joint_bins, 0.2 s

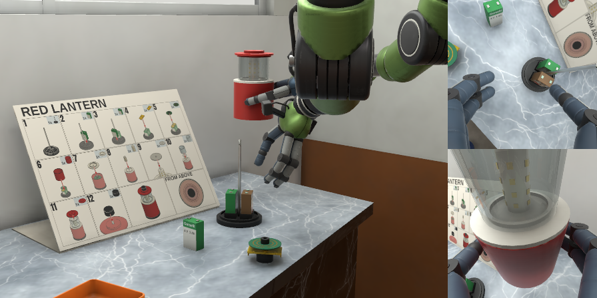R joints 29 23 59 74 -100 2, 679 -301 906, 81 50 -31, 52 -85 0, 89, tips 0 -53 146, 12 53 146, -12 53 146. L joints -56 16 70 -52 -56 -142, 494 -138 793, 37 31 -88, 86 -48 19, 74, tips 0 46 145, 12 -45 147, -12 -45 147. Torso joints 647. Base. Camera -336 787 1095, 70 -68 -21, -69 -72 0

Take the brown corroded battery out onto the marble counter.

128 128 129 128 128 128 149 128 128 128 128 128 128 128 128 128 125 142 103 122 143 88 150 128 128 128 128 128 128 128 128 128 128 128 128 128
